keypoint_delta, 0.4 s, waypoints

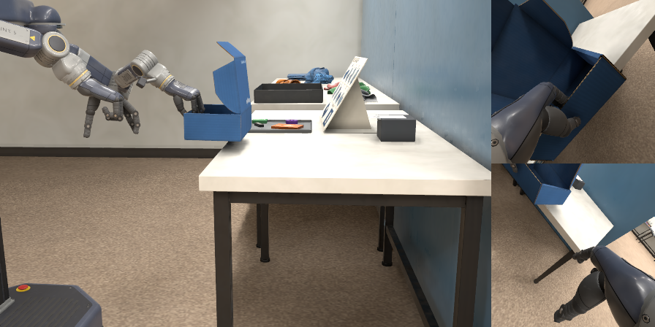R -339 200 1336, 6 100 0, 96 -6 26, 96, tips 15 -13 123, 24 106 124, 6 106 126, -10 40 66, -21 39 60. L -170 229 1709, 24 96 14, -92 19 33, 0, tips 14 -39 124, 21 -52 126, 4 -51 124, -13 -47 122, -29 -49 109. Base. Camera 1090, 0 21 98, 100 1 0

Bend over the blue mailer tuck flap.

R504481454489495494485507507i500500500r500500500l500500500 L564505457503499499503499499t498466482i497529483m500503499r502509496l499501500 B500500500
